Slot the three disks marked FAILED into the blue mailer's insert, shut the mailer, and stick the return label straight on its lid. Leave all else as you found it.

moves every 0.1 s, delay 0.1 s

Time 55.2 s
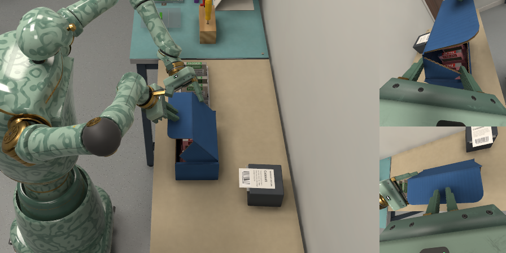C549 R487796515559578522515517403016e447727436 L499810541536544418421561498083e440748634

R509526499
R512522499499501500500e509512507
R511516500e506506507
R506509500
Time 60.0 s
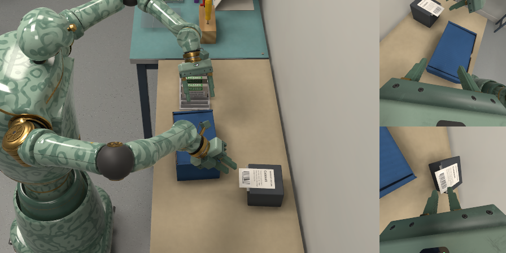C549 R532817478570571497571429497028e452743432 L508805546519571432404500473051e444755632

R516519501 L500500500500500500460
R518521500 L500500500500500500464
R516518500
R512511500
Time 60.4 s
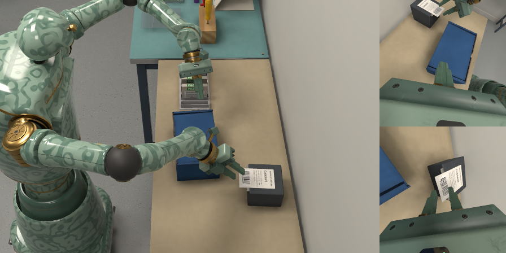C549 R540826479570571496571430497028e456751436 L508805546520571432404500473000e444755632

R509502500
R507494500
R505488500
R503486500
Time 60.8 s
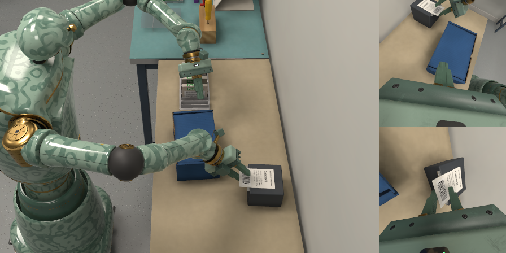C549 R543824479571571497571429497028e457752437 L508805547520571432404500473000e444755632

R501492500
hold
hold
R499499500500500500472
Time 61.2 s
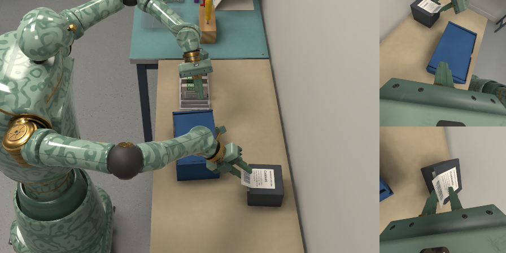C549 R544823479571571497571429497028e457751437 L508805547520571432404500473000e444755632

L499499500
hold
hold
R501498499
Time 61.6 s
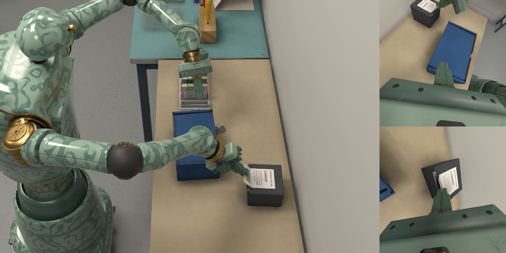C549 R543822479570571497571430497000e456751437 L508805547520571432404500473000e443755632

R503489499
R505478499
R505468499
R501460501
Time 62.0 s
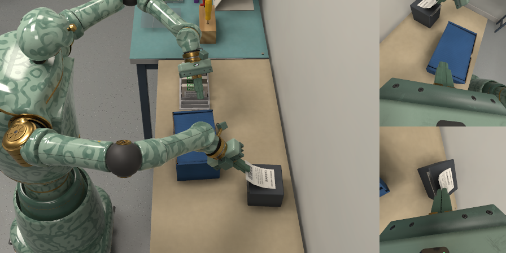C549 R545814478570571497571430497000e455746437 L508805547520571432404500473000e443755632

R493454504e490471497
R484455510500499499500e488469498
R474470522500498499500
R466488532500497500500
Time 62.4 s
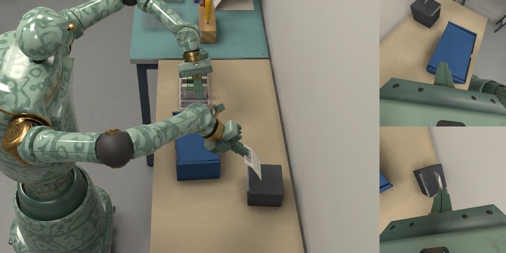C549 R536796485571570498570429498000e451734436 L508805546520571432404500473000e443755631

R462497537500497499500
R460500538500497499500
R460502538500496499500
R461503538500496499500
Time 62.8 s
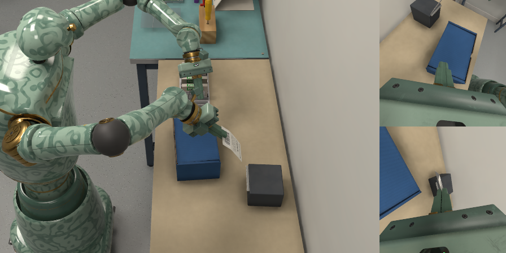C549 R519796502573569502569427502000e450729441 L508805547520571432404500473000e443755632

R461503538500497500500
R463501536500497500500
R470501529500497499500
R478501521
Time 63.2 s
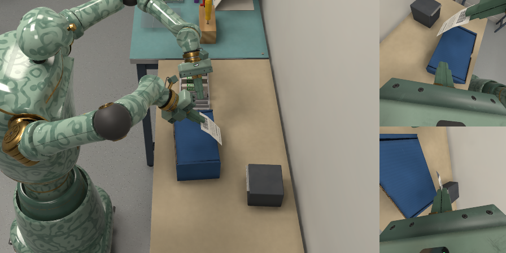C549 R505797515573568505568427505000e450725451 L508805547520571432404500473000e443755631

R489501511
R497500503
Re499498500
hold
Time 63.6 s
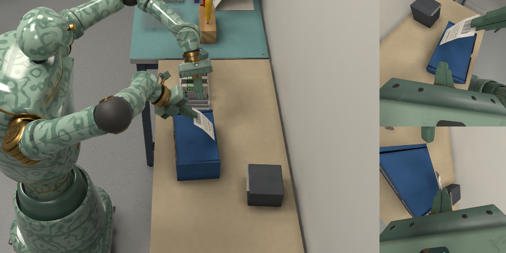C549 R503797518573568505568427505000e450724453 L508805546520571432404500473000e443755631

hold
R498508501500499500500
R496516502 L500500498
R491519502 L501502491500499500500
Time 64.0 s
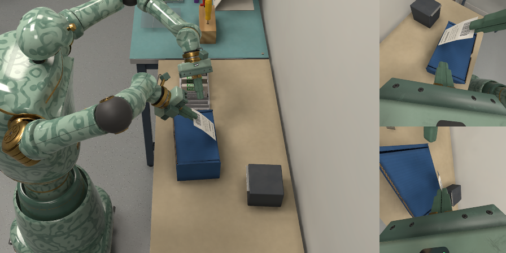C549 R502801519573568506568427506000e451726454 L508805546520571432404500473000e444755631

R486519501 L503505482
R485518499 L505508470501498500500
R487518499 L506511461501497500500
R489518499 L507512457500497500500
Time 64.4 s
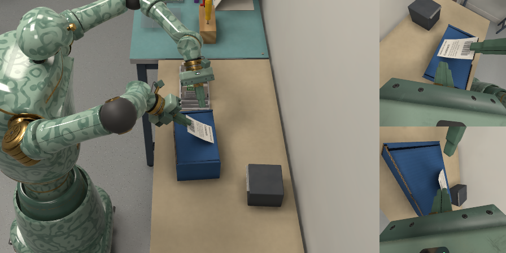C549 R496809519573568506568427506000e453729457 L510809534521571433405500470000e450755622

R491518499 L508513458500497500500
R493515500 L506517467
R495512499 L503521478500498499500
R497507500 L501520490
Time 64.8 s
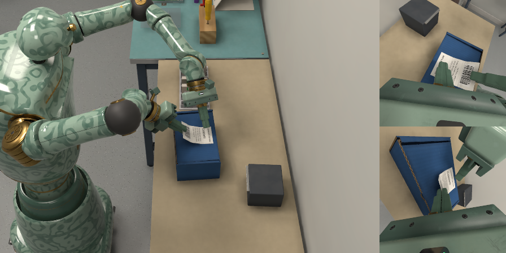C549 R493817518573568506568427506000e455733459 L513817519523571434406500467000e456758610

R499502500 L500516497
L499508499
L499505500
L499505500500500501500
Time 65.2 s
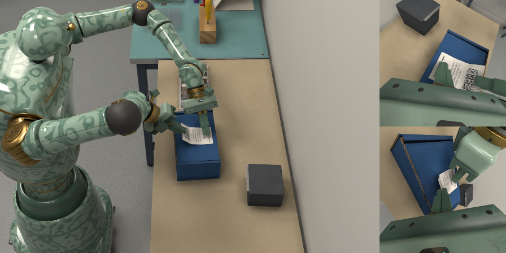C549 R493817518573568506568427506000e456734459 L513820518525570433406501466000e456760609

hold
hold
R500499500500500500514 L499504500
R498499500 L499503500
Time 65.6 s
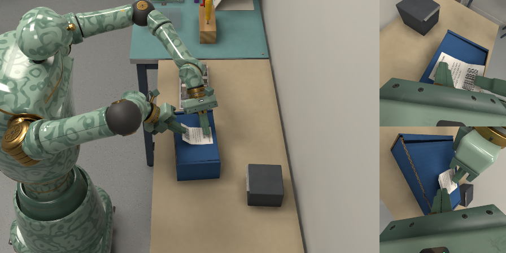C549 R493817518573568506568427506002e456734459 L513820518524570433406500466000e456761609

R492497499
R487493497
R484488491500500501500e493486492
R485483483500500502500e489481483
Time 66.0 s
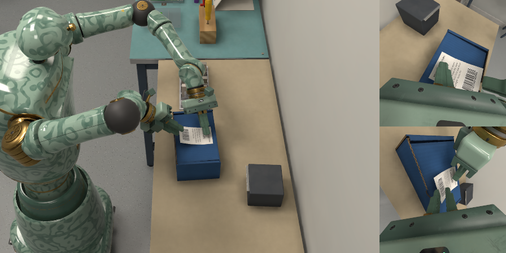C549 R488814517573568506568427506014e454730458 L513820518524570433406500466000e456761609

R493479473500500504500
R499476465500500505500 L499502499
R502475461500500505500 L498497499
R502475461499500505500 L493493499
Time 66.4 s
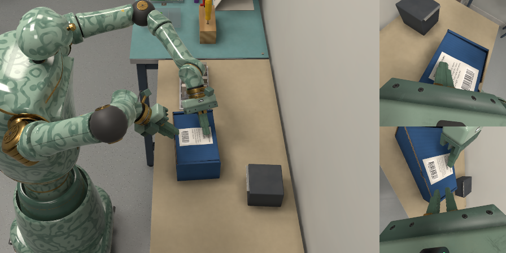C549 R487804502568573506573432506014e446723439 L513820518524571433406500466000e456760609

R502476463499500505500 L480493499
R501477466499501504500 L470498499
R501481473499501503500e480504467 L478505499
R501488481500500502500 L493509499
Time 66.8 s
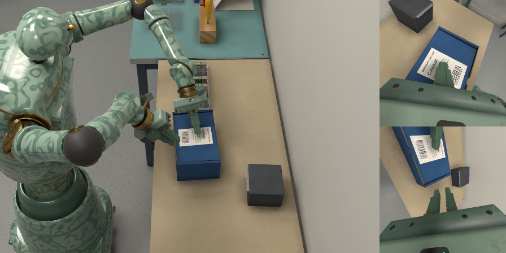C549 R487794488564577506577436506014e434722422 L504819518524571433406501466000e455755612

R501495490 L500507499
L499502500
L497497501
L493493500
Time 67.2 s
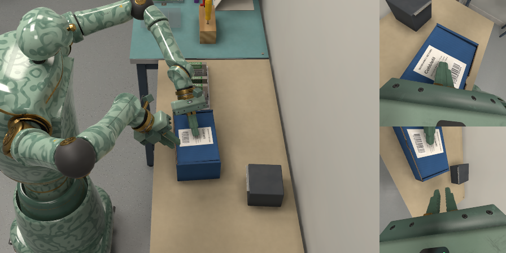C549 R488793485563578506577437506014e432723418 L503820518524571433406500466000e455755612

R500499500 L481493498
L471498498e496474497
L478505499e498482495
L492509499e501498496
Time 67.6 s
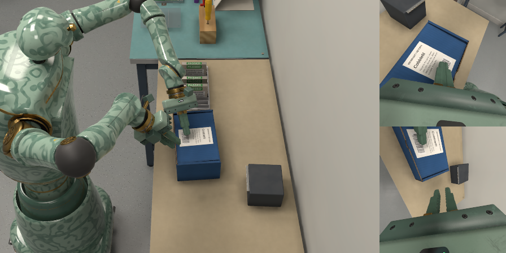C549 R487793485563577506577437506014e432722418 L494820517524571433406500467000e453747611

L499507500
L500501500
L499495501
L500489501
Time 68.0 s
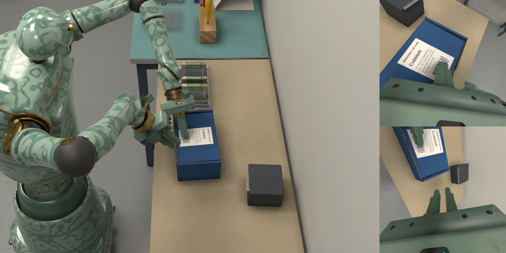C549 R488793485563577506577437506014e433722419 L494820517524571433406500467000e453747611

L500490500
hold
hold
hold
R499500500500500500540 L500489502500500500540
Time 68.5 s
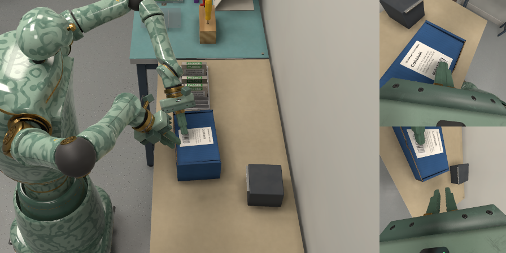C549 R488793485563577506577437506014e433722419 L494818517524571433406500467000e453747612

R499499500500500500540 L500479506500500500540
R499499500500500500540 L499473519500500500540
R500499500500500500513 L498471533500500500520
R500500501 L498473542
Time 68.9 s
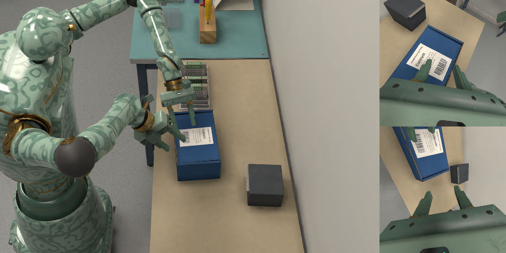C549 R488793485563577506577437506060e432723418 L494809523524571434406500466060e447744621

L498475545
L498477545
R499499500 L498478543
L499482535
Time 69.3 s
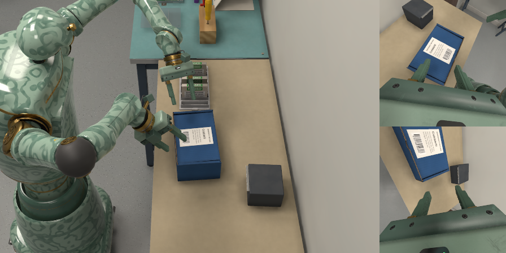C549 R488793485563578506577437506060e433723418 L494798543524571434406500466060e436745637

L499487525
L499493513
hold
hold
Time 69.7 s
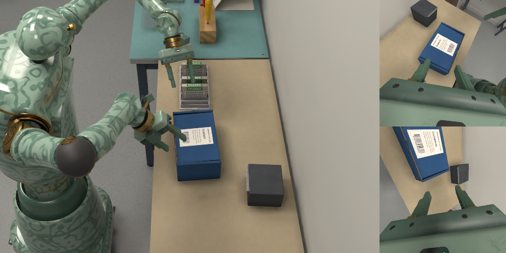C549 R488793485563578506577437506060e433722419 L493793552524571434406500466060e431746642

hold
hold
hold
hold
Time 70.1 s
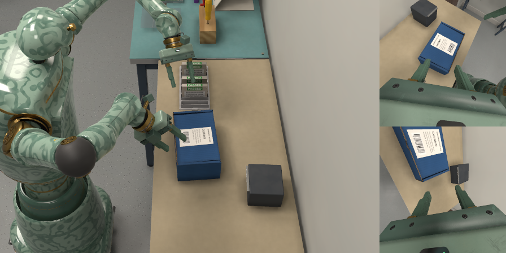C549 R488793485563578506577437506060e433722419 L493793552524571434406500466060e431746642

hold
hold
L500499500
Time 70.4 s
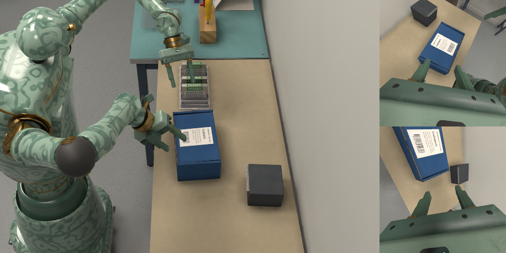C549 R488793485563578506577437506060e433722419 L493793552524571434406500466060e431746642

done
